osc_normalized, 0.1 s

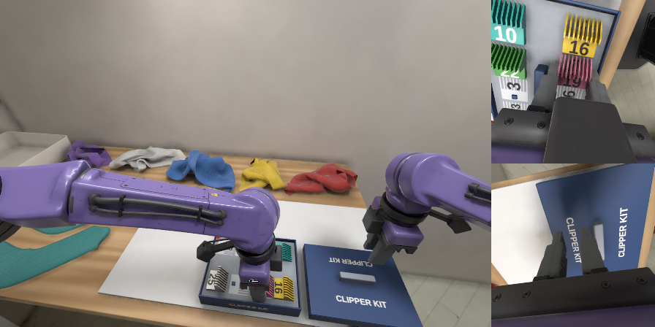R 380 -300 92, 0 0 -100, -98 20 0, 23. L 349 -49 56, -2 -10 -100, -98 19 0, 39. Base. Camera 137 -6 520, 80 -5 -59, -6 -100 0

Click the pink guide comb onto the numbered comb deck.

[0.000, 0.000, 0.000, 0.000, 0.000, 0.000, 0.52, 0.001, 0.000, 0.003, 0.000, 0.000, 0.000, 0.37, 0.000, 0.000, 0.000]
